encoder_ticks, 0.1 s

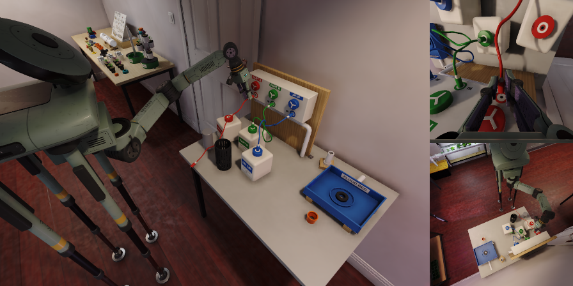R joints -43 99 64 64 85 96 143, 884 64 276, 27 -26 -93, -17 93 -31, 13. Torso joints 615. Base. Camera 316 -769 864, 29 68 -67, 89 -45 -7
1559,3172,2781,2779,3018,3142,3671,13,615,0,0,2048

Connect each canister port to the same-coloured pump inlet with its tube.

1570,3177,2784,2754,3018,3146,3682,0,615,0,0,2048
